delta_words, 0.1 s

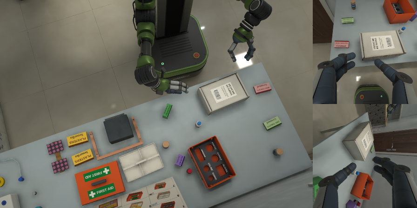R 125 1278 423, 89 44 -9, 44 -90 -4, 40, tips 0 -29 146, 12 28 147, -12 28 147. L 408 1248 579, 11 79 -61, -98 0 -18, 44, tips 0 31 146, 12 -30 147, -12 -30 147. Base. Camera 2238, 0 96 27, 100 0 0

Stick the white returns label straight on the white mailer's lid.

done
